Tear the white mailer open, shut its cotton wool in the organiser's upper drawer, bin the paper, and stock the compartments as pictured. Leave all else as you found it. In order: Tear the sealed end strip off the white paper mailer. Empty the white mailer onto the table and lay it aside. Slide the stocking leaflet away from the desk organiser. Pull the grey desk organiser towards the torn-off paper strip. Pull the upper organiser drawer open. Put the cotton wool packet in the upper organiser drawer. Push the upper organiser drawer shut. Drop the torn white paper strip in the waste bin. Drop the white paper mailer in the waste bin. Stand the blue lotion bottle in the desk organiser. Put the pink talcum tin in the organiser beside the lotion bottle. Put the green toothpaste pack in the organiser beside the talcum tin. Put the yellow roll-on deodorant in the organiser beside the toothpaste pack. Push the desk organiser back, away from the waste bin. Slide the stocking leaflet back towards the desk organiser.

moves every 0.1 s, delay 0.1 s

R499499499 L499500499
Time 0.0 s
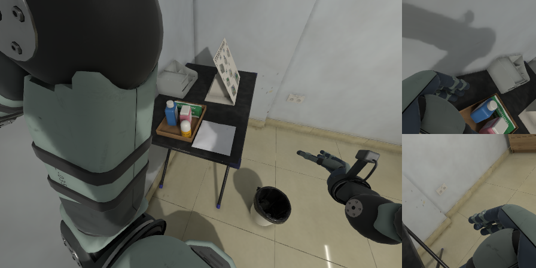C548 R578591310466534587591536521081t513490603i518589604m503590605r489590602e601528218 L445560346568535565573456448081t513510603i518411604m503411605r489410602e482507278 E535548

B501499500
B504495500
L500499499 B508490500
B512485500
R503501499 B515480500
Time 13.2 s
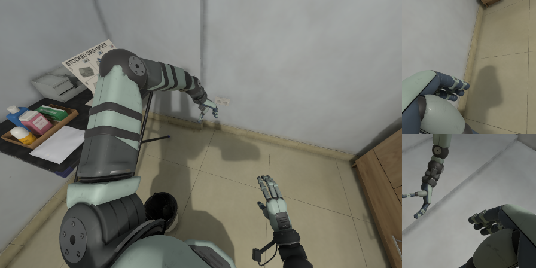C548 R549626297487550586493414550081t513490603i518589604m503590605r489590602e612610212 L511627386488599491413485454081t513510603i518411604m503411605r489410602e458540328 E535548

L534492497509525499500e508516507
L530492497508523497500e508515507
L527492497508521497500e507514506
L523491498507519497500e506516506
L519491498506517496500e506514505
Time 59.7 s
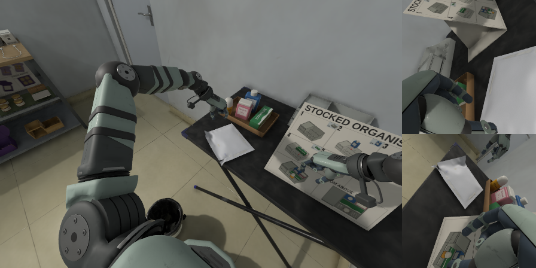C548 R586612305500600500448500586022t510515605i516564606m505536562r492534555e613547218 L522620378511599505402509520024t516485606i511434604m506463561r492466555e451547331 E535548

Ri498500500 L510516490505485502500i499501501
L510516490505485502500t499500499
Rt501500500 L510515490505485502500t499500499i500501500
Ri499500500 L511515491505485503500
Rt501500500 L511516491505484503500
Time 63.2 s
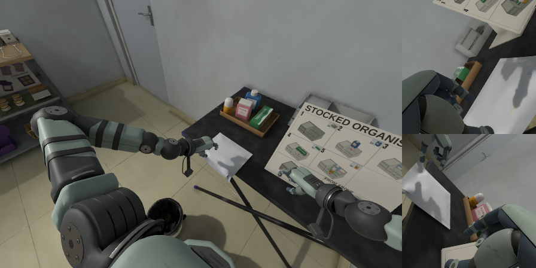C548 R567620302491593536463463585023t512515605i513564605m505536562r492534555e620562209 L510632340535590525419542459025t513486605i513435605m506463562r492466555e409569317 E535548

R475512495514505505500 L487500489503509487500
R472513494515505505500 L483500488502509487500
R470514494516505505500e497559508 L483500488503509486500
R471516495517506506500 L484502489503510486500
R473521498517506506500 L487507491503510486500
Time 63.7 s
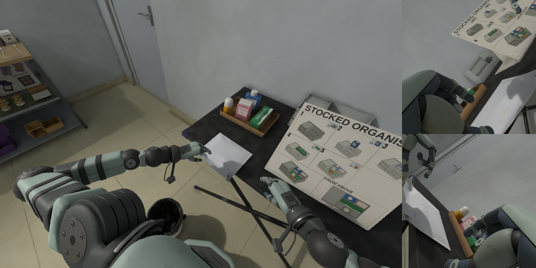C548 R552627301487579560476439575023t512515605i513564605m505536562r492534555e621583211 L503632335560577522427564475025t513486605i513435605m506463562r492466555e394598291 E535548

R477523500515506505500 L490510493502509487500e500514485
R487515500509504503500 L494507496501505492500e501510492
R496504499504502501500
hold
L501499498500500500500
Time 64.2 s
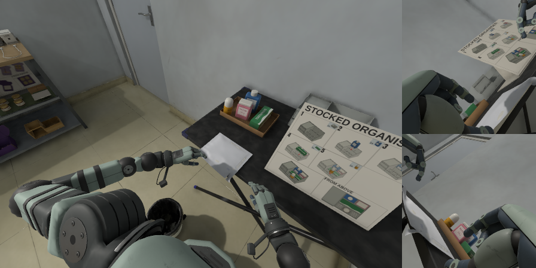C548 R544634301487567573485426565023t512515605i513564605m505536562r492534555e612610215 L500635332573567517435575484025t513486605i513435605m506463562r492466555e394603283 E535548

hold
R500499500
R500499501 L500499500
L499499501
R499499500
hold
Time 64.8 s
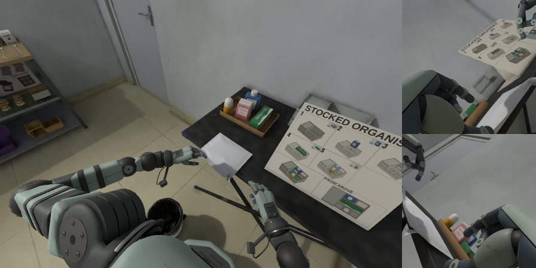C548 R544634301487566574485425565023t512515605i513564605m505536562r492534555e612610216 L500634333573566517436575484025t513486605i513435605m506463562r492466555e394603283 E535548

hold
R499503499501500500500 L500502499501501499500
R490517501507502502500 L500513499502504494500
R481530503512504504500 L499524499502507489500
R481530504512505504500 L499525499502507489500
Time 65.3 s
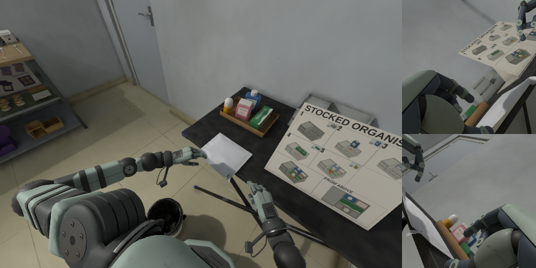C548 R542637302487563576487423562023t512515605i513564605m505536562r492534555e609614217 L500637333576564516438577487025t513486605i513435605m506463562r492466555e394604284 E535548

R486523502510504503500 L500519498502506492500
R493512500 L500510498501503496500
hold
R500499499 L501500499500500500500
L501499499
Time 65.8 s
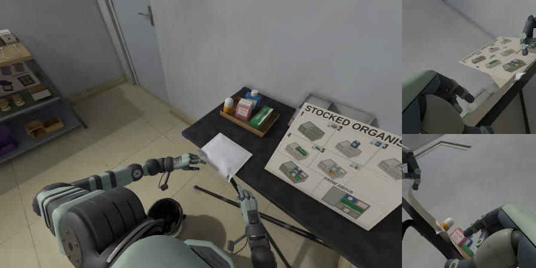C548 R537647304489552585493414551023t512515605i513564605m505536562r492534555e598628219 L500645333584553511447585493025t513486605i513435605m506463562r492466555e399612285 E535548

L500499499
L498499500
L495500501501499501500
L492501503501498502500
R500500499 L488502505501497504500
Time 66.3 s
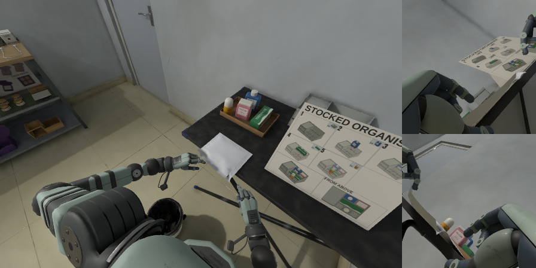C548 R536647304489552585493414551023t512515605i513564605m505536562r492534555e598628219 L499645333584554511447584493025t513486605i513435605m506463562r492466555e398611285 E535548

L483503508501496505500e493485502
L481502509502496505500e492480505
L480501509502496506500e492477506
L479500510503496506500e493475508
L480499510503496506500e495474510
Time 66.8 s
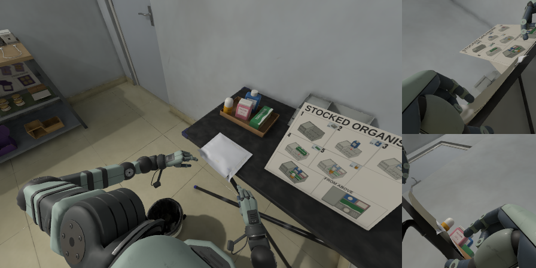C548 R536647304489552585493414551023t512515605i513564605m505536562r492534555e598628219 L490647338578561518440579491025t513486605i513435605m506463562r492466555e395602286 E535548

L484497510503497506500e497474513
L488496509504499505500e500475516
L493495507504500504500e503477518
L498495505503501503500e507480521
L504496501502502501500e508482523
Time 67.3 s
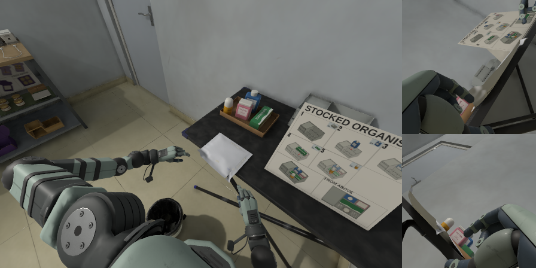C548 R536647304489552585493414551023t512515605i513564605m505536562r492534555e598628219 L482646343571566525433574494025t513486605i513435605m506463562r492466555e394588294 E535548

L509496499501502500500e512487524
L513497496500503498500e513492523
L515498493499504496500e515496523
L517498490499504495500e517499522
L518499488498503495500e517503519
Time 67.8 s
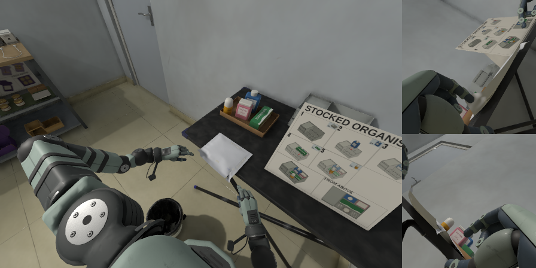C548 R536647304489552585493414551023t512515605i513564605m505536562r492534555e598628219 L487645342573565521434575498025t513486605i513435605m506463562r492466555e400582306 E535548

L517500487497503494500e515507515
L516500487497502494500e514510513
L514501487496502494500e513511511
L512500488496502494500e510511508
L509500490497501495500
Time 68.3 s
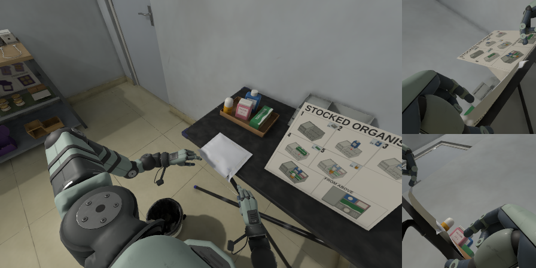C548 R536647304489552585493414551023t512515605i513564605m505536562r492534555e598628219 L496645336581557514443582496025t513486605i513435605m506463562r492466555e407586315 E535548

L507500492498500497500
L504500494499500498500
hold
hold
hold
